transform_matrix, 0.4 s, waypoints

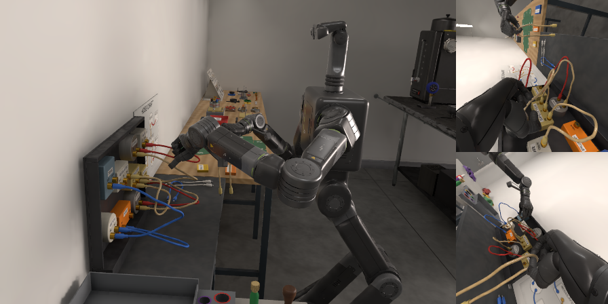R 383 -97 1052, 59 40 -70, 26 72 64, 0, tips 16 40 105, 20 49 107, 7 45 63, -10 43 56, -22 42 51. L 519 219 1084, 71 -13 -69, 17 98 0, 13, tips 18 -27 106, 17 -67 107, 6 -43 75, -10 -41 66, -22 -39 59. Base. Camera 317 1442 1513, 2 -96 -29, -100 -4 4
right matrix: -0.761 0.265 0.593 0.383 0.563 0.723 0.400 -0.097 -0.323 0.638 -0.699 1.052; gripper: 0.000; thumb: 0.016 0.040 0.105; index: 0.020 0.049 0.107; middle: 0.007 0.045 0.063; ring: -0.010 0.043 0.056; little: -0.022 0.042 0.051
left matrix: -0.682 0.174 0.710 0.519 0.118 0.985 -0.128 0.219 -0.722 -0.004 -0.692 1.084; gripper: 0.013; thumb: 0.018 -0.027 0.106; index: 0.017 -0.067 0.107; middle: 0.006 -0.043 0.075; ring: -0.010 -0.041 0.066; little: -0.022 -0.039 0.059
base: 0.000 0.000 0.000

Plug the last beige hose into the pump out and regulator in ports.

right matrix: -0.760 0.254 0.598 0.395 0.561 0.722 0.406 -0.107 -0.329 0.644 -0.691 1.063; thumb: 0.019 0.045 0.103; index: 0.021 0.044 0.103; middle: 0.007 0.044 0.063
left matrix: -0.684 0.175 0.708 0.519 0.118 0.985 -0.129 0.218 -0.720 -0.004 -0.694 1.083; thumb: 0.017 -0.026 0.106; middle: 0.006 -0.043 0.074; ring: -0.010 -0.041 0.067; little: -0.021 -0.039 0.060
